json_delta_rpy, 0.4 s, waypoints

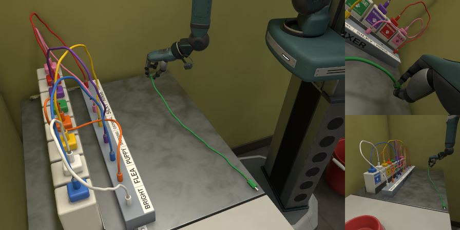R 548 -150 92, 31 -15 -94, 91 -24 34, 3, tips 14 33 124, 16 57 126, 7 45 63. Base. Camera 636 862 726, -13 -76 -64, -99 16 1

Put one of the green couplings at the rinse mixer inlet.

{"arm": {"position": {"x": 36.0, "y": 27.0, "z": 11.5}, "rotation": {"roll": 15.0, "pitch": -5.4, "yaw": -7.6}, "grip": 0.01, "thumb": {"thumb_x": 2.0, "thumb_y": 12.2, "thumb_z": -3.6}, "index": {"index_x": 1.8, "index_y": -12.5, "index_z": -4.3}, "middle": {"middle_x": 0.0, "middle_y": 0.0, "middle_z": -0.2}}}
